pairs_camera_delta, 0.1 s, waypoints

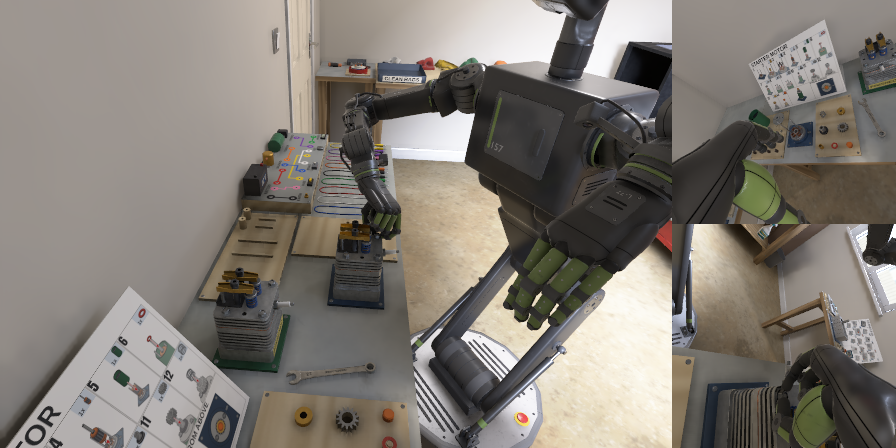R 94 33 909, -24 93 28, 76 36 -54, 1, tips 17 36 106, 19 59 108, 6 45 63, -10 43 56, -22 42 51. L 254 76 452, -2 83 56, 90 -23 36, 96, tips 15 12 123, 21 -106 124, 4 -106 125, -13 -107 122, -28 -104 102. Base. Camera 652, 2 -83 -56

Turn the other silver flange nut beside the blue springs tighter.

R: position x=-1 y=+2 z=+0 rotation rx=-0.3 ry=+0.4 rz=+0.5 grip=-1 thumb thumb_x=+0 thumb_y=-1 thumb_z=+0 index index_x=+0 index_y=+1 index_z=+0 middle middle_x=+0 middle_y=+0 middle_z=+0 ring ring_x=+0 ring_y=+0 ring_z=+0 little little_x=+1 little_y=-1 little_z=+1 | L: position x=+0 y=+1 z=+0 | base forward=+1 left=+0 turn_left=+0.0
